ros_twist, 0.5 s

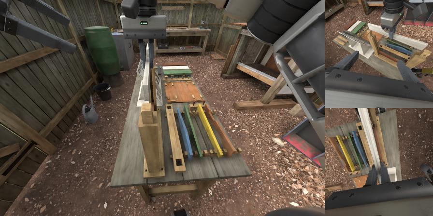R 484 -43 392, -1 0 -100, 13 99 0, 11. L 460 141 484, 43 -66 -61, -90 -28 -33, 110. Base. Head -11 41. Camera 122 -17 517, 74 -15 -66, -20 -98 0

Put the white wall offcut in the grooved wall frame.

right_twist: {linear: {x: 0.002, y: 0.005, z: -0.077}, angular: {x: 0.02, y: -0.03, z: 0.01}}
right_gripper: {position: 0.000}
left_twist: {linear: {x: 0.000, y: 0.000, z: 0.000}, angular: {x: 0.00, y: 0.00, z: 0.00}}
left_gripper: {position: 0.110}
cmd_vel: {linear: {x: 0.000, y: 0.000}, angular: {z: 0.000}}
head: {pan: 0.00, tilt: 0.00}
